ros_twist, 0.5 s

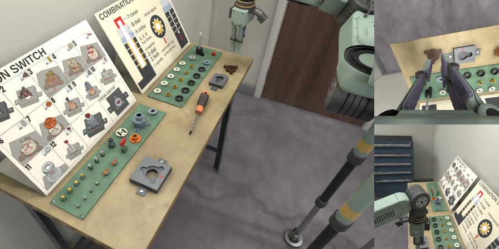R 634 -214 941, 0 1 -100, 4 100 1, 18. Base. Camera 304 697 1457, 36 -61 -71, -84 -54 4

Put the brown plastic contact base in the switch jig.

twist: {linear: {x: 0.015, y: -0.027, z: -0.133}, angular: {x: 0.00, y: 0.00, z: 0.00}}
gripper: {position: 0.018}
cmd_vel: {linear: {x: 0.000, y: 0.000}, angular: {z: 0.000}}
